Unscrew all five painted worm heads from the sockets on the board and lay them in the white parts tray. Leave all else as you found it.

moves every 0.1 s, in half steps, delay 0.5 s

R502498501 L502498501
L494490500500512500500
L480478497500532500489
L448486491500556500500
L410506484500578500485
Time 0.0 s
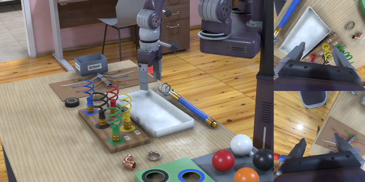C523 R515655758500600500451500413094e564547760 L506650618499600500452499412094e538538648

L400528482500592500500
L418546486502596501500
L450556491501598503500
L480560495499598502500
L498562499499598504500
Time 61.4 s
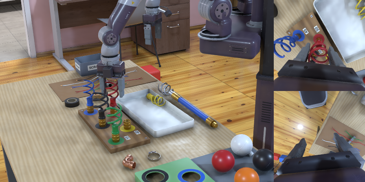C523 R515655758500600500451500413094e563546760 L470670642500600500591500459061e515562659

L502498501500622500500
Re498498499 L504498501500624500500e506506502
L504498501502624501500
L504496499502624501500
L504498499500622500500
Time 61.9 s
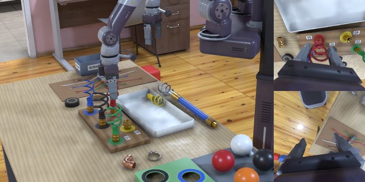C523 R515655758500600500451500413094e563546760 L470670643500600500503500400061e515562659

L502498501499622502500
L501498503501622503500
L502496501502624501500
L503496499500622500500
L502498501500614500482
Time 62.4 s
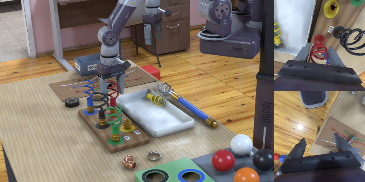C523 R515655758500600500451500413094e562546760 L470670643500600500411500454061e516563659

L504498501500570500500
L504498501499514502500
L507496498500450500500
L507496498500402500500
L506496500500380500493
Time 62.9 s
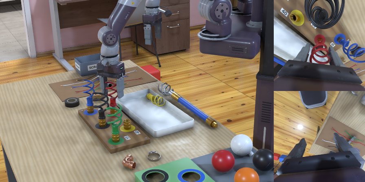C523 R515655758500600500451500413094e562546760 L470670642500600500420500560061e515563659

L504496499500374500500
L504496499500374500500
L504496499498374499500
L504496499498376499500
L504496499500374500500
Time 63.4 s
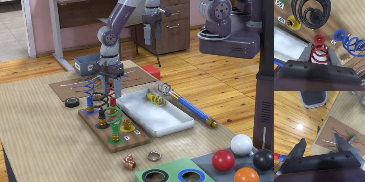C523 R515655758500600500451500413094e563546760 L470670643500600500418500557049e515562660

L504496499500378500500
L503496499500376500500
L503496499500378500500
L503496499500376500500
L503496497500376500500
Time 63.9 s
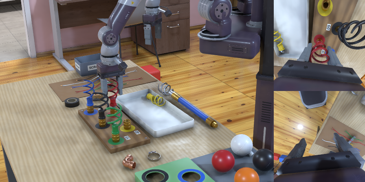C523 R515655758500600500451500413094e563546760 L470670643500600500413500451049e515562660

L503496497500376500500
L503496497500378500500
L503496497500374500500
Re498500499 L503496497498374499500e504506501
L504496495498376499500
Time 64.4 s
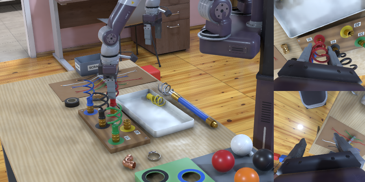C523 R515655758500600500451500413094e562546760 L470670643500600500505500400049e515562660

L504494495498378499500
L504494495500378500500
L504492495500374500500
L506492496500376500500
L506490496499378497500
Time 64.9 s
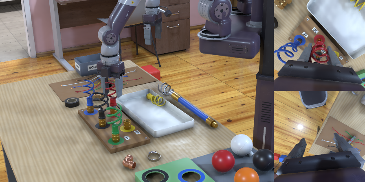C523 R515655758500600500451500413094e562546760 L470669643499600500592501461049e516562660

L506490496499386497500
L505490498500426500500
hold
hold
hold
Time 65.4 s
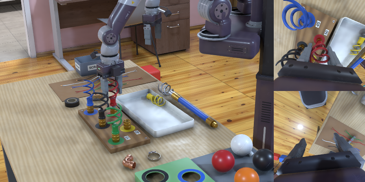C523 R515655758501600500451500413094e562546760 L470669643499600500575501566049e516562660

L505494498500500500512
L505496498500508500500
L504498499502548501500
L502502501502594501500
L500500500500620500500
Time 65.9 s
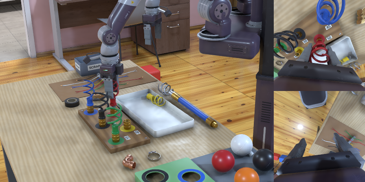C523 R515655758501600500451500413094e563546760 L470669643500600500530500595049e516562660

L502498501500622500500
L504498501500622500500
L504498501502622501500
L502496501502622501500
L502496501500622500500
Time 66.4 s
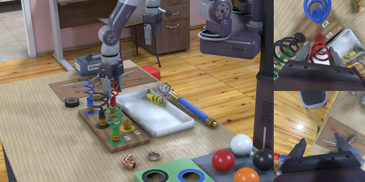C523 R516655758500600500451500413094e562546760 L470669642500600500561500580061e516562659

L502498501500624500500
L502498501500622500500
L502496501502624501500
L502496501502624501500
L504498501500624500500
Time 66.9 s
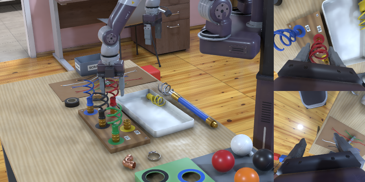C523 R515655758500600500451500413094e562546760 L470669642500600500598500481061e515562659

L504498501500622500500
L502498501500622500500
Re498498499 L502498501502624501500e504506501
L504498501502622501500
L503496499499624502500
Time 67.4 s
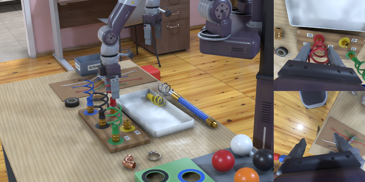C523 R515655758500600500451500413094e562546760 L470669643500600501524501403061e515562659

L502496501499624502500
L502498501500624500500
L504498501500622500500
L504498501502622501500
L504496501502622501500
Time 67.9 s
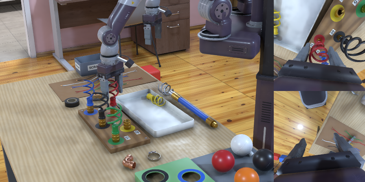C523 R515655758500600500451500413094e562546760 L470669643500600501424500435061e516562659

L502498501500614500482
L502498501499570502500
L502498501500514500500
L505498498500450500500
L505498498500404500500
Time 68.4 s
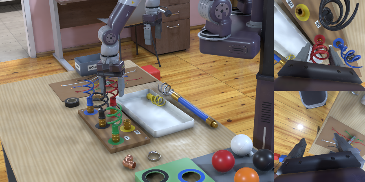C523 R515655758500600500451500413094e562546760 L470669643500600500409500540061e516562660

L505498498500380500493
L505498498500374500500
L505498498498376499500
L505498498498376499500
L505498498498376499500
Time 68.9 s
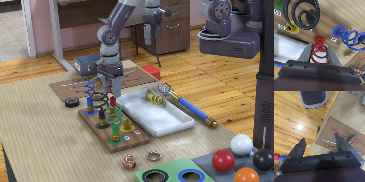C523 R515655758500600500451500413094e562546760 L470669643500600500431500572049e515562660

L505498498500374500500
L505498498500376500500
L505498498500374500500
L505498498500376500500
L505498498500374500500
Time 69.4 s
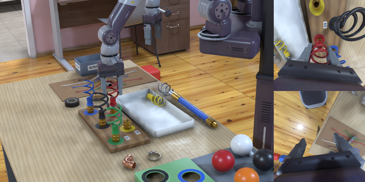C523 R515655758500600500451500413094e562545760 L470669643499600500401499483049e516562660

L505498498500376500504
L503498497500374500500
L503498497500374500500
Re498500499 L503498497500374500500e504506501
L503498497500376500500
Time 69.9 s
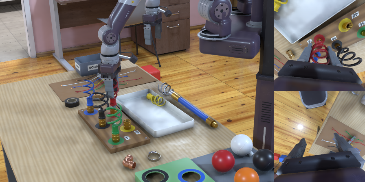C523 R515655758500600500451500413094e562545760 L470669643499600500483500401049e515562660

L503498497498376499500
L503496497498376499500
L503496497498376499500
L504496495498374499500
L504494495500376500500
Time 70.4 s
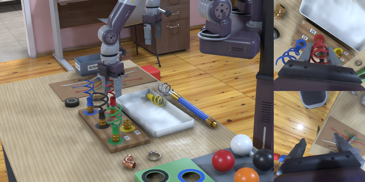C523 R515655758500600500451500413094e562545760 L470669643500600500581500442049e516562660

L506494496500374500500
L505492498498374499500
L503492497498376499500
L502494501497384501500
L502494501497426501500
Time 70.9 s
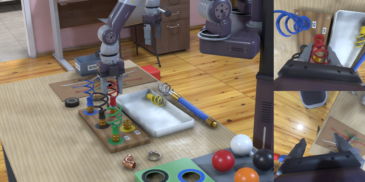C523 R515655758500600500451500413094e562545760 L470669643500600500593500536049e516562660

L501494498497472501500
R503498499
hold
L502494501
L502486501500508500500
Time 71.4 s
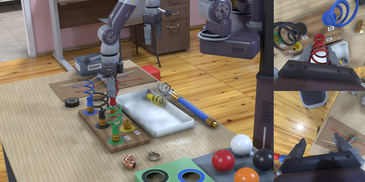C523 R515655758500600500451500413094e562545760 L470668643500600501498499600049e516561659

L503474503501520503500
L516458522512544508500
L529450544524564517500
L543468566536570530500
Re496502499 L553496580548570540500e556500485
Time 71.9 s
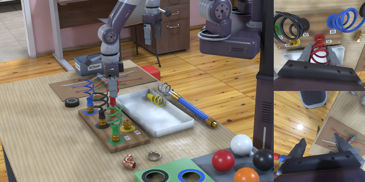C523 R515655758500600500451500413094e562545760 L470668643500600500486500599049e516561660

Re496500499 L554522582551568549500e550534477
L550536576548562557500
L540546556540552556500
L523550525527536545500
L514554507517528538500
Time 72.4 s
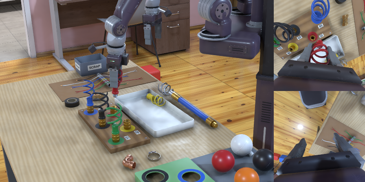C523 R515655758501600500451500413094e562545760 L475660651490598517529487595049e524553660

L510556501514524534500
Re500498500 L511554499513522530500e463564441
Re500500500 L509542499509514522500e448540436
Re501502498 L505530498504508514500e454524448
L504514499502504507500e478512473
